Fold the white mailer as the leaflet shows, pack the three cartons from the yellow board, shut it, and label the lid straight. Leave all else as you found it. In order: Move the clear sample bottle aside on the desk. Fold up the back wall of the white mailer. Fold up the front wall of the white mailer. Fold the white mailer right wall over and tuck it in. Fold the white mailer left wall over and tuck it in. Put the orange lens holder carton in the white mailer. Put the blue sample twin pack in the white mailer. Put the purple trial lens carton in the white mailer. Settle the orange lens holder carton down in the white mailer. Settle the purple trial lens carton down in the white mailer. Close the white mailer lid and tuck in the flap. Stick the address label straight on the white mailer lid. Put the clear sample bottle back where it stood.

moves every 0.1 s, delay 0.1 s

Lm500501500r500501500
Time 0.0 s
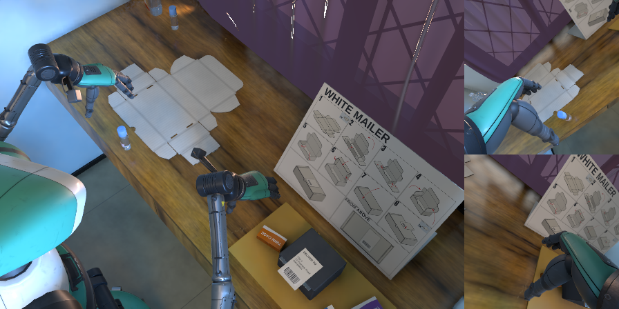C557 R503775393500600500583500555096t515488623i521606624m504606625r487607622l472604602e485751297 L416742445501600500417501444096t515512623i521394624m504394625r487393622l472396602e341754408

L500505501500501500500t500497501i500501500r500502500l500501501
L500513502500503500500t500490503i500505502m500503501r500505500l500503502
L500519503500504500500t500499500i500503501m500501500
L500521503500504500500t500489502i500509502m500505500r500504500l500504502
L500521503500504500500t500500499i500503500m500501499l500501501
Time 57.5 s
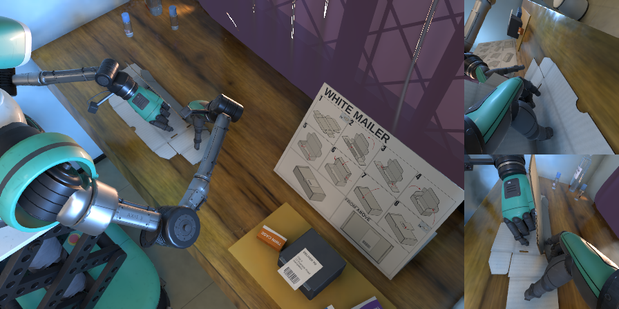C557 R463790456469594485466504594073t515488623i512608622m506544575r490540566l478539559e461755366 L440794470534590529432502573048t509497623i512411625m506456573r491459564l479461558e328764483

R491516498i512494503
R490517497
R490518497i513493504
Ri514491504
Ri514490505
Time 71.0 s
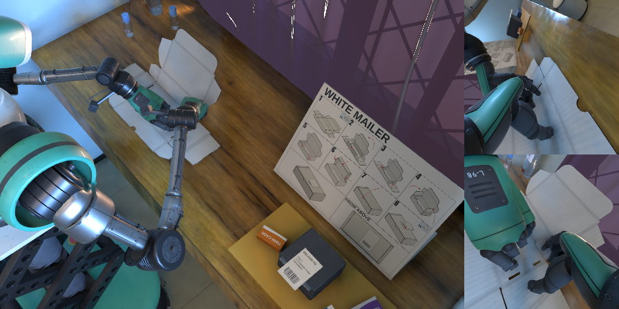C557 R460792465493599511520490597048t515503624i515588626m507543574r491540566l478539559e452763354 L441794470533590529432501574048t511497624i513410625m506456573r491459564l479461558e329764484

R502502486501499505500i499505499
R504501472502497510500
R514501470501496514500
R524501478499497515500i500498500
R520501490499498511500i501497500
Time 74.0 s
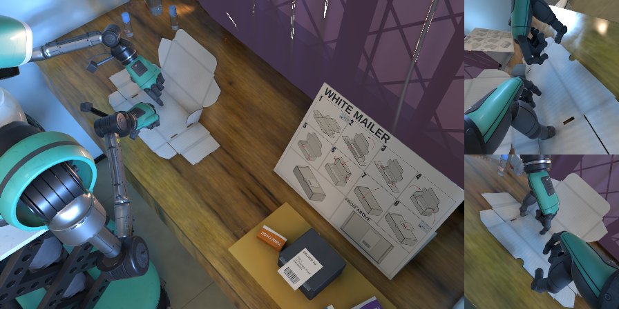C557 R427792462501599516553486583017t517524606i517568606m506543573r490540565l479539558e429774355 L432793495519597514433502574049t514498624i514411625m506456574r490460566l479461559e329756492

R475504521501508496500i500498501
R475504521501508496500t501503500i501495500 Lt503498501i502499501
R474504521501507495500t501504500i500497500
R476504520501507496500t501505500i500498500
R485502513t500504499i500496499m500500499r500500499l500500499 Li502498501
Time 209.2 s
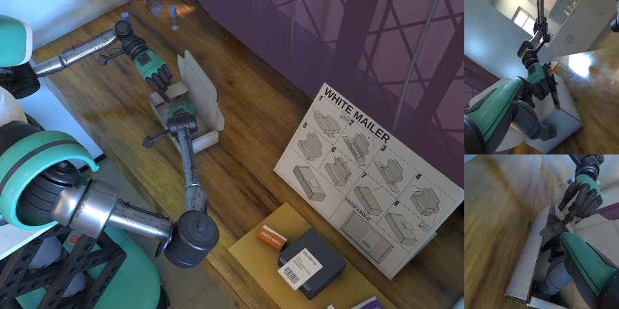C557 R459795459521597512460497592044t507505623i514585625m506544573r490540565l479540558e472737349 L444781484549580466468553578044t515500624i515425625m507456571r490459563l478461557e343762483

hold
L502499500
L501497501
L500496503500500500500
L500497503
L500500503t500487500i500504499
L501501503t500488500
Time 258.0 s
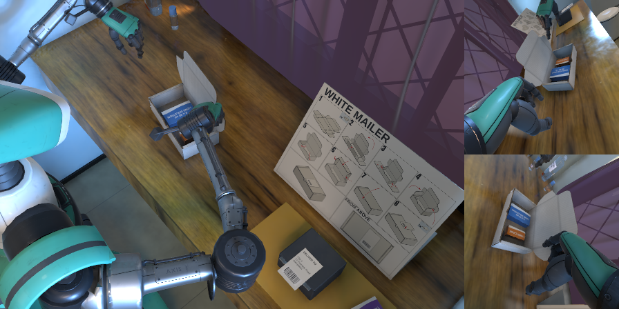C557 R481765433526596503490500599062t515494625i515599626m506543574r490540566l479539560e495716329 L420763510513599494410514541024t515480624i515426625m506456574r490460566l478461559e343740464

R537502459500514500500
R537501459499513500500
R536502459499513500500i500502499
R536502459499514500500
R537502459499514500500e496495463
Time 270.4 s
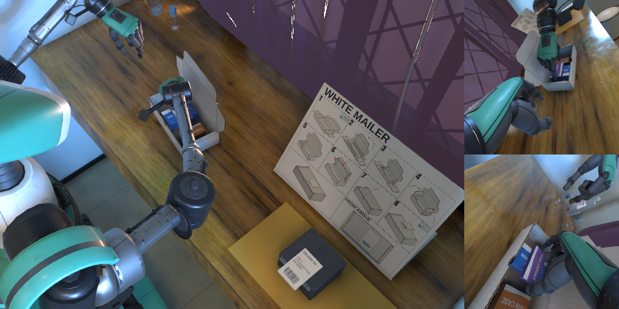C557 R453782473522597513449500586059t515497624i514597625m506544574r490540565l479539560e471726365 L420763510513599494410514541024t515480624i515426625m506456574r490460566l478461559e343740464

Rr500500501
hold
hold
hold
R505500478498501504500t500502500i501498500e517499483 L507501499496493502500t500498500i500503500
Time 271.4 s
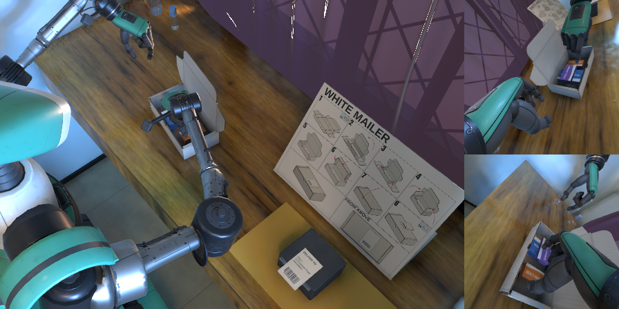C557 R456777453510599506452499588050t515503624i515591626m506544574r490541566l479539560e485724350 L428764509508598482402511516018t515476624i515430625m506456574r490460566l478461559e347741464

R501504500t500502500i500499500m500500501r500499500l501500500 L516504501492483504500t500496499i500505499
R502504501499500501500t500503500i500498500 L516504501491483505500t501486496i502514496m500500498r500500498l500500498
R503505501t500501499i500500499m500500501r500500501l500500501 L517504501491483505500t500497500i500502500m500499500r500499500l500500501
R503505501500500501500 L516503501492484504500t500504501i499495501r500500501l500500501
R501504501t500504500i500497500 L510502500495490502500m500500502
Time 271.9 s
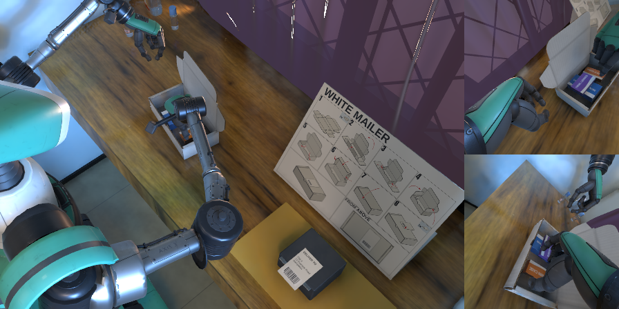C557 R457780453508600504452500588042t515508624i515586626m506544575r490540566l479539560e485726349 L436766509507595469401502484003t516467623i516440624m506456573r490460565l479461559e352742464

R501503501500500501500t500505500i500495500
R501504501 L500500500500499500500
R502505501t500504500i500496500
R502505501499500501500t500503500i500495500
R502504501t500503500
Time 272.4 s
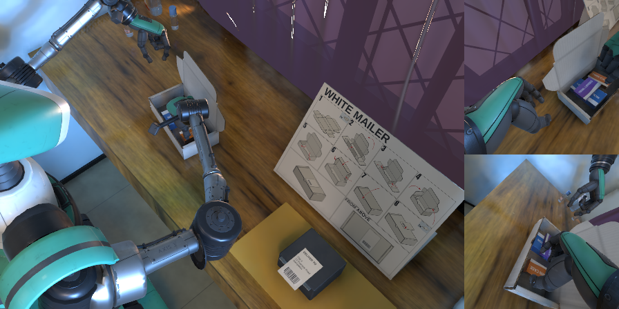C557 R457782454506600504452499588033t515514624i515581626m506544575r490540566l478539560e484727349 L438767509508594466402500478014t515474624i515433625m506456574r490460566l479461560e354742464

R502504501t500503500i500495500
R502504501t500504500i500495500
R502504501500500501500t500504500i500495500
R502504501t500504500i500495500
R502505501t500504500i500495500
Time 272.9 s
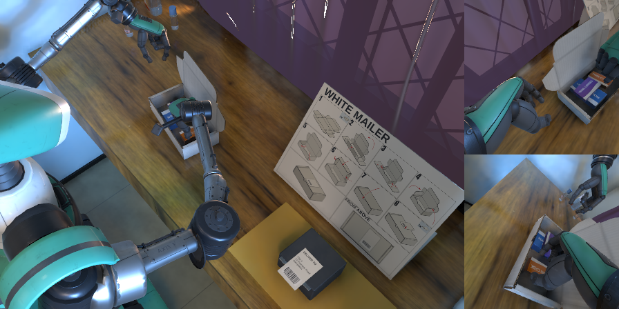C557 R458785454505600503452499588024t515519624i516573626m507544575r490540566l478539560e483728350 L438767509508594466402500478014t515474624i515433625m506456574r490460566l479461560e354743464

R502504501499500500500t500504500i500495500
R502504501499500501500t500504500i500495500
R502504501t500506500i500495500
R501505501t500504500i500495500
R502504501t500504500i500495500
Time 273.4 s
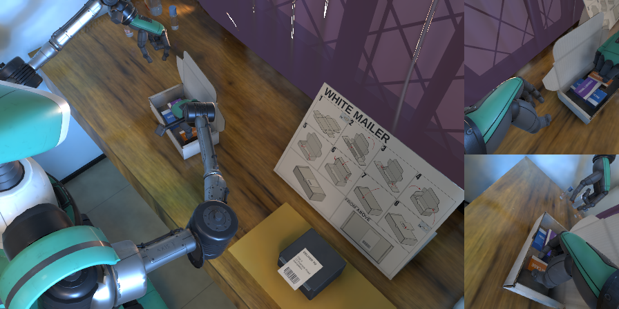C557 R459787455504600502452500588014t516526624i516566626m507544575r490540566l478539560e482729351 L438767509508594466402500478014t515474624i515433625m506456574r490460566l479461560e354743464

R502506501499500501500t500504500i500496500
R502507501499500502500t500504500
R502510501499500502500t500505500
R502511501499500502500t500507498i501492497m500500498r500500498l501500498
R501510499t500511497i501489496m500500497r500500497l501500497
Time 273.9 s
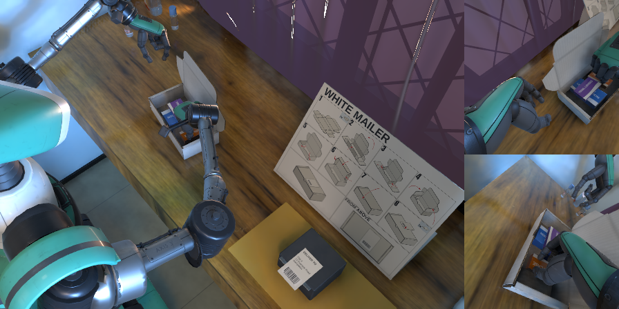C557 R460790456501600501452499588005t516531624i516559625m507544575r490540566l478539560e481731352 L438767509508594466402500478014t515474624i515433625m506456574r490460566l479461560e354743464

R501509498t499502500i499502500m499500500r499500500l501500500e499500501 L500500500
R501508500499500501500t500501500i499503501m500500501r500500501l500500501e500499501
Rt501504499i500501500m500500499r500501500l500500499e499501501
R500507500t501505498m500500497r500500497
Rt501507498i500499500
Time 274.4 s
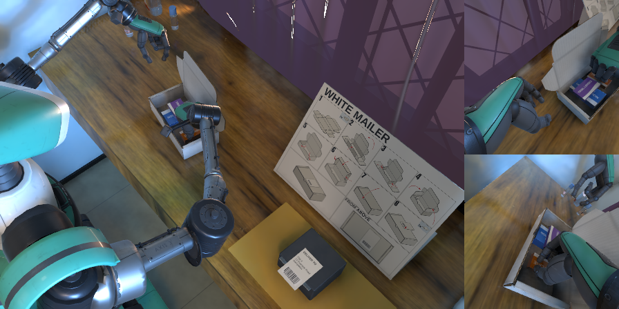C557 R460791455500600500452500588000t515534624i517553623m506544573r490541565l479539558e480731353 L438767508508594466402500478014t515474624i515433625m506456574r490460566l479461560e354743464

Rt501508498i500498500m500500497r500500497l501500497
Rt501509498i500497500m500500497r500500497 L501500501
Rt501511497i501496499m500500497 L501500502
Rt501509497i500498499m500500497r500500497l500500498
Rt501506498i500501500m500500497l500500498
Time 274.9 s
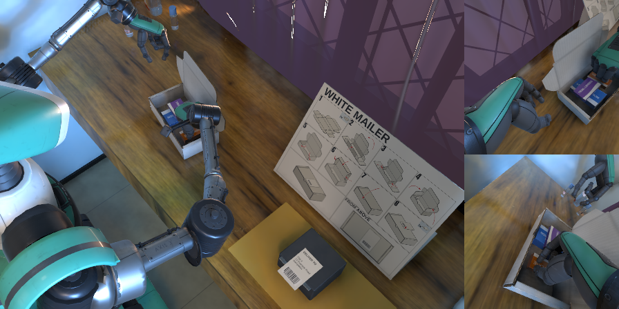C557 R460791455499600500452499588000t515534624i517551622m506544568r490540561l479539555e480731353 L438766509508594466402500478014t515474624i515433625m506456574r490460566l479461560e354742464

Rt500503500i499505502m500500497r500501498l500501498
Rt500501500i499506502
Rt500502500i499505502r500502499l500501500 L509503504500497500500
Rt500501500i499506502 L526508508500492500500
Rt500501500i499506502m500500501r500501501l500500501 L533511505496490499500
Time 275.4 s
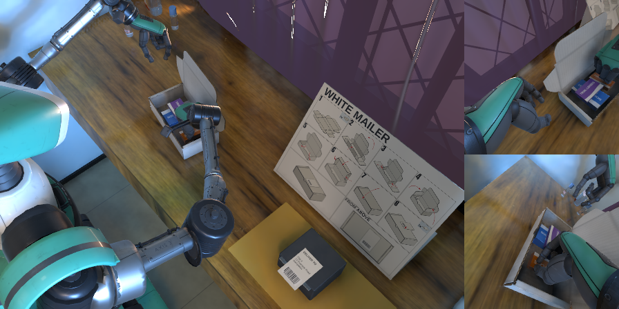C557 R461791455500600500452500588000t515535623i517551622m506544565r490541558l479540553e480731353 L440767510509594467403500475014t515474624i515433625m506456574r490460566l479461560e355742464

Rt500499500i499507502m500500502 L526511495491491497500
Rm500500503r500499502l500500502 L513509487489493495500
Rm500500503r500499502 L503508483490497495500
Rt500503500i499503502 L495506484493502495500
Rt501508498i500498500m500500499r499501499l501500499 L487504485498507495500
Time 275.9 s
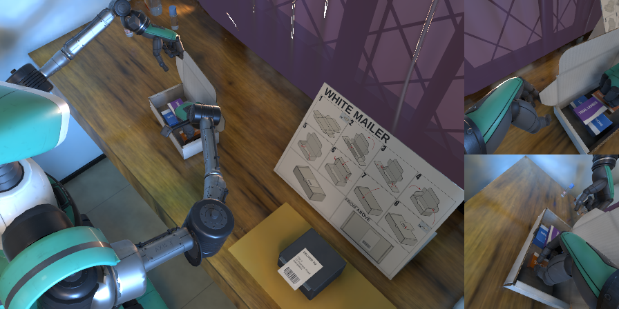C557 R460791455500600500452500588000t515534623i517552622m506544568r490541560l478540555e480731353 L449771504518587454406501465015t515474624i515432625m506456574r490460566l479461560e360746462

Rt501511497i501496499m500500497r500501498l500501498 L483502485502511494500
Rt501509498i500498500r500501497 L484502483503512491500i500501500
Rt500505499i499502501m500500497l500501498 L491503482502511488500
Rt500502500i499505502m500501498r500501498 L499504481502509486500i501503500
R501506500500500500500t500501500i499507502m500500499l501500500 L506504480502506484500i501503500
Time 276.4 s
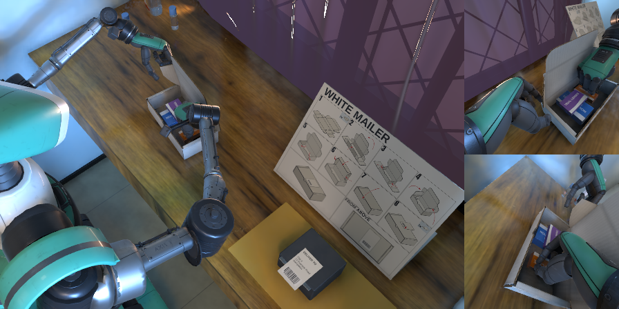C557 R460791455500600500452500588000t515536623i517549622m506544565r490542558l478542552e480731353 L443773497524586454403517481016t515474624i514430625m506456574r490460566l479461560e352751458

Rt500499500i499508502m500500502r500500501l501499501 L510504479502504483500i501503500
Ri498508502m500499503r500499503l501499502 L506502488503500490500t500501500i501500500
Rt499498501i498508503m500499504r500498504l500499503 L497497504503494502500
Rt500499500i499506502l500499503 L490492517503490511500i500496501
Rt500503499i500502501m500500501r499500501l500500501 L490490522503489514500
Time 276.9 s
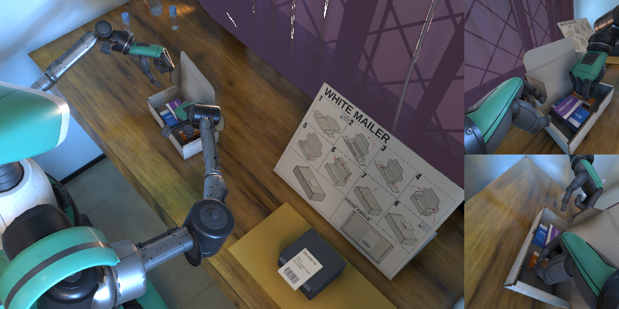C557 R460791455500600500452499588000t516536623i517551622m507544568r490541560l479540555e480731353 L444772493535584459407530481015t515475624i516434625m506457574r490460566l479461560e348757451

Rt500502500i499503502m500501498r499501498l500500499 L499491523503489514500t500503501i500494501
Rt500503500l500501498 L513492523502488514500i500497500
Rt500504499i500501501m500500497r500501497l500501498 L525492521501487512500t500503500i500497499
Rt500502499i500503501m500500498 L530493517500487509500
Rt500501500i499505502m500500499 L526496507495490504500i499499500
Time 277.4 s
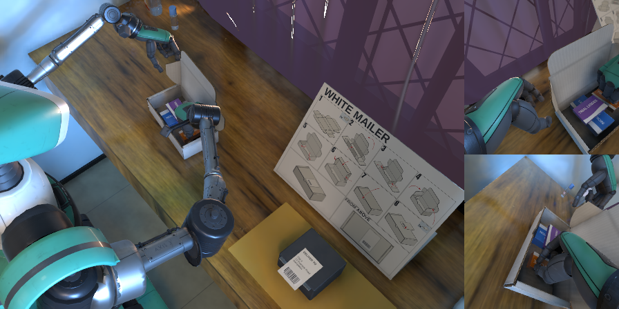C557 R460791455500600501452499588000t516536623i517551622m507544566r490542559l478541553e480731353 L448768504522592468408509462020t515478625i516428625m506456574r490460566l479461560e351749459

Rt499500500i499506502m500500501r500500501l501499501 L518499493490494498500
Rt499499500m500500503r500499502l501499502 L511501483486497494500
Ri498507502m500499504r500499503 L506502481485499492500
Rt499498501r500499503l500499502 L506502483485500492500
Ri498508503m500500503l500499502 L508503484486501492500
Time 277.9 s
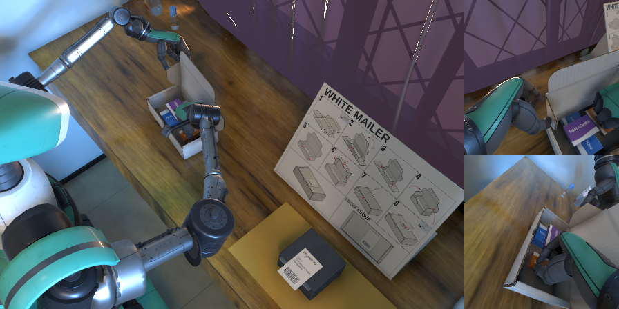C557 R460791455500600501452499588000t516535623i517551622m507544569r490541561l479540555e480731353 L455767498530582452411505454021t513478624i515427626m506457574r490460566l479461560e358751459

Ri499507503r500500502 L508502487490501494500
Ri499507503 Lt503501501
Ri499508502l501500501 Lt504500501
Rm500500501r500500501
Lt502500500i500506500
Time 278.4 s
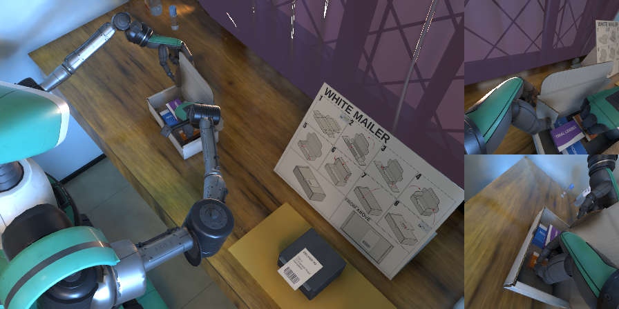C557 R460791455500600501452499588000t516536624i517552623m507544571r490541563l479539557e480731353 L457768493534574443411506454023t513480625i515427626m506457574r490460566l479461560e359754456

hold
Rl500500501 Li500506500
Rt500499500 Li500507500
Ri499505502 Li500507500
Rl500500499 Li501507500
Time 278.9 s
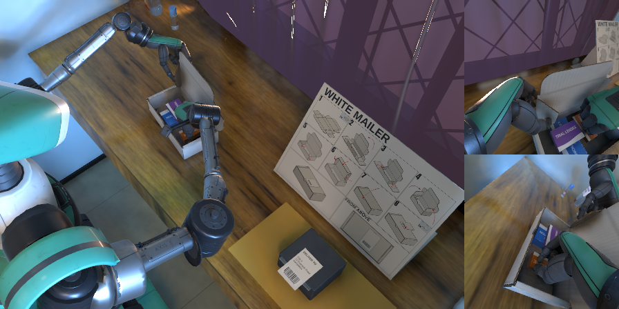C557 R460791455500600501452499588000t516536624i517553623m507544572r490541564l479539558e480731353 L458768493534574443411506454019t514480624i515435626m506457574r490460566l479461560e359754456

Rt499501500i499502502m500500499r500500499 Li501507500
Rt500502500i500501502m500500498r500500498l500501498 Li501507500
Rm500500497 Li501507500
Rt500501500i499504502 Li501507499
Rm500500499 Lt502490498i501509496m500500499r500500499l500500499
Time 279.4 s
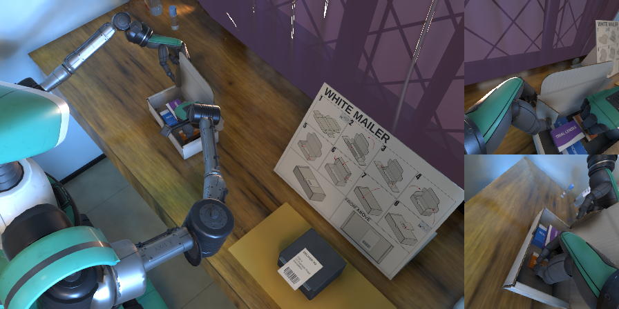C557 R460791456499600501452499588000t516535624i517552623m507544569r490541562l478540556e480731353 L457768494534574443411506454015t514481625i516444627m506457574r490460566l479461560e359754456

Rm500500501 Lt502487498i501508496m500500498r500500498l500500498
Rt499500500i499506502r500500501 L502500500t502484497i501509496m500500497r500500497l500500497
Rm500500502l501499501 Li502510497m500500497r500500497
Rr500500502 Li502512496m500500497r500500497l501499498
Rm500500502 L501500502t500491498i502513495m500500497r500500497l501499498
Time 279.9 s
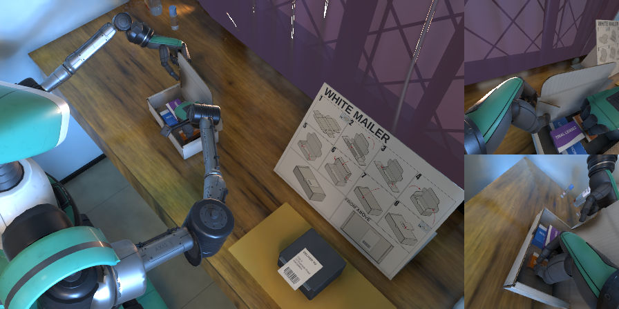C557 R460791456499600501452499588000t515535624i517552624m507544570r490541563l479540557e480731353 L458768493534574443411506454004t515472623i517449625m506456571r490460563l478461557e359754456

Rt500499500i499508502l500500501 Lt500490498i502513495m500500497l501499498
Lt500488497i502513495m500500497r500499498l500500498
L501499501t500487497i502513495m500500497r500499498l500500498
Lt500486496i503514494r500499498
Rr500499501 L501500501t500484495i503516492m500499498r500499498l500499498
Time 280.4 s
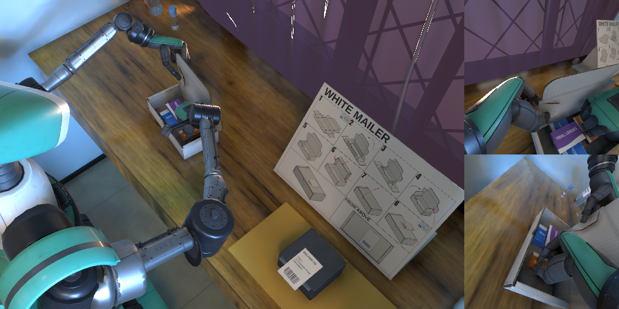C557 R460791456499600501452499588000t516535624i517552623m507544572r490541564l478539558e480731353 L458768494534574443411506454000t516469623i519453624m506456566r490459560l479460554e360754456

Rm500500501 L501500501t500480494i502519490m500499498r500499498
Lt500490498i502509496m500500499r500500499
L499500501t501500500i501500500m500501501r500501501l500501501
L498500501t500501500i500499501l500501501
L497500501t500502500i500499501
L497500501t500502499i501499500
L497501501t500501499i501500500
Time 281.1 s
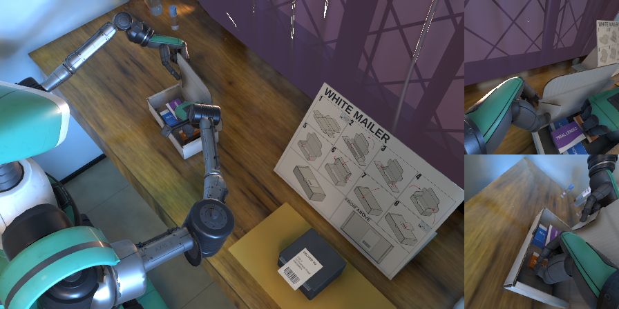C557 R460791456499600501452499588000t516535624i517553623m507544573r490540565l479539558e480731353 L458768494535574443411506454004t516472624i518450625m506457566r490459559l478460553e359753456

L497501501t500507500i499490500m500500503r500500502l500500502
L497500500t500513500i499477499m500500506r500501503l501501504
L496499503503500502500t500514500i496476496m500500506r500502503
L493497509508501505500t500512500i497487499m500500505r500501503l501501504
L491496513513503507500t500504500i498499500l500500502
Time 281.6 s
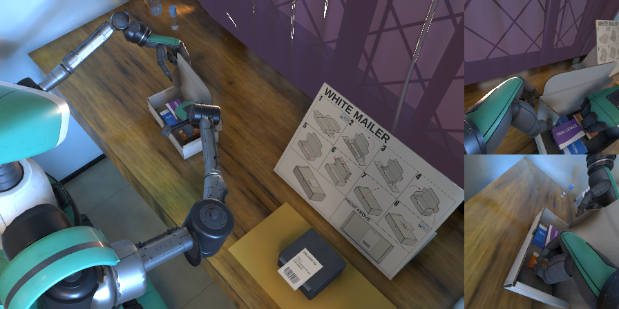C557 R460791456499600501452499588000t516535624i517552623m507544573r490540565l479539558e480731353 L456768494534575444411506454026t515485624i517430625m506457571r490460562l479461557e358753456

L491494514515504507500t500497501i499504502r500500502l500500502
L491493513514505507500t500494500m500500501r500500502
L491492513514506507500t500493500r500499501
L493494510511506505500t500494500r500499501
L497496505506503502500t500494500i500501500
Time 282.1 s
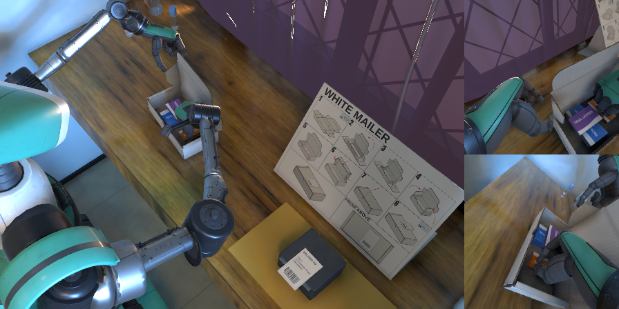C557 R460791456499600501452499588000t516535624i517553623m507544573r490540565l479539558e480731353 L451765502521590462408505462026t515485624i515429625m507457574r491461565l479461559e356747461

Lt500495500
Lt500496500
L501501501t500497500
R500503498499500499500l500500501 L495500500499504501500t500496500i500503500
R498495497500499498500t499498500i498508502r500500501 L484497497497511502500i501506499
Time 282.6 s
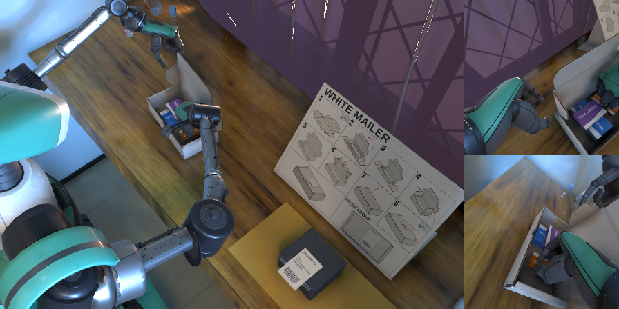C557 R460791456499600501452499588000t516535624i517553623m507544573r490540565l479539558e480731353 L450764503518593467407506465019t515478624i515429626m507457574r491460565l479461559e356746462

R493481494502499496500t499496501i498509502m499500501 L476495495497516502500t501486497i502517496m500500498r500499498l500500498
R487464490504498494500t500496501i499506501l501500501 L474493493497518502500t500497500i500503500m500499500r500500501l500500501
R489461487503501495500t500495500i499506500 L476494490499519501500t499498500i499500501l500500501
R498471486501507500500 L480495487501518500500t499501501i499498501m500500501r500500501l500500501
R507482487499512505500t500497500i500504500 L484499484504517500500t501488497i502512496m500500498r499499498l500500498
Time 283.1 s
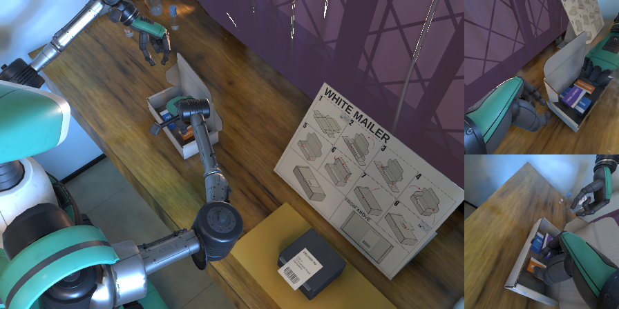C557 R457779452506600505451499587008t515531625i515562625m506544574r490540566l479539559e485726348 L439762500506592461401502490008t516470624i516437625m507456574r491460566l479461560e354743464

R512487488499514508500t500496500i500504500 L489501481507516498500t500499500i500501500m500500501r499500500l501500500
R514489489498515510500 L492501479509516497500t501492498i501507498m500500499r500500499l500500499
R514490488498516510500e509496483 L493501478510516496500t499506502i498492503m500500502r500500501l500500501
R514490488498516509500 L496502478510516496500r500500501
R514490488498516509500 L499505478509516496500
